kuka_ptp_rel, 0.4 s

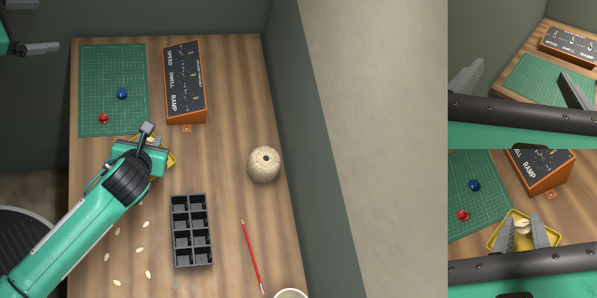R joints -5 9 -12 107 -146 55 -37, 536 -113 72, 58 52 -62, 68 -73 4, 24. L joints -17 33 -27 129 -28 -45 -132, 467 208 172, 92 -10 -38, -14 -99 -7, 110. Torso joints 815. Camera 263 -571 1090, 35 31 -89, 80 -59 11

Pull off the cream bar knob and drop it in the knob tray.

R: PTP_REL {A1 -1.60, A2 0.46, A3 -0.04, A4 -4.25, A5 1.98, A6 -4.97, A7 -2.10}
R: GRIP(0.1)
